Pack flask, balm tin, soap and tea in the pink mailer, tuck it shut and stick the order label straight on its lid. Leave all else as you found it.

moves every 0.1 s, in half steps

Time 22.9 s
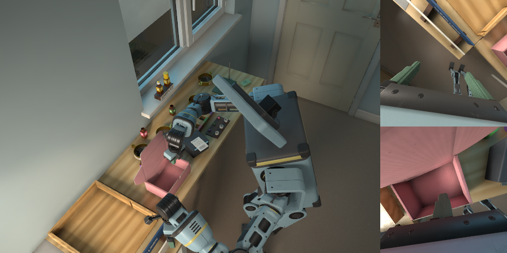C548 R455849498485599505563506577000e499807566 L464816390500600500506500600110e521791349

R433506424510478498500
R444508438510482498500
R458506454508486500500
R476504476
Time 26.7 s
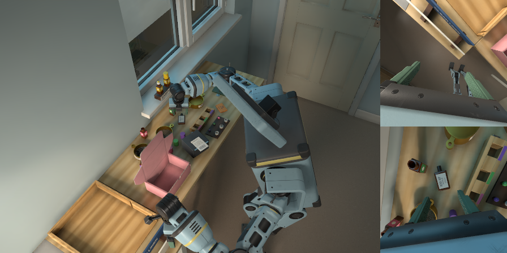C548 R465856596500598518600500499066e537803614 L464816390500600500506500600110e521791349

R500564528500498500500e508512502
R500574534
R500570530
R500562522
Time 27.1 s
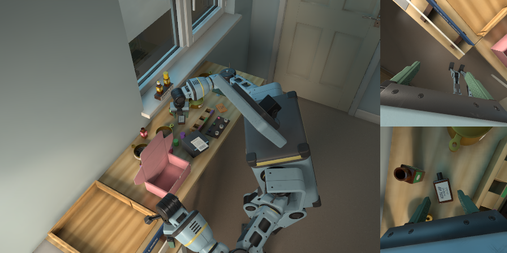C548 R465870602500598518600500500066e538807614 L464816390500600500506500600110e521791349

R498550514
R500540510
R500522504
hold
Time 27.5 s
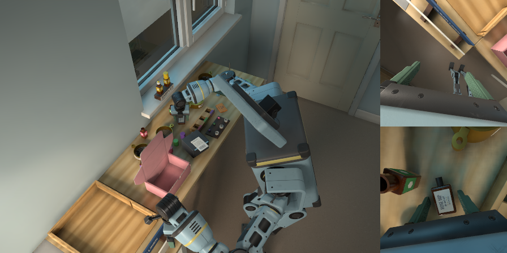C548 R465879605500598518600500500066e538810613 L464816390500600500506500600110e521791349

hold
R500500500500500500492
hold
hold
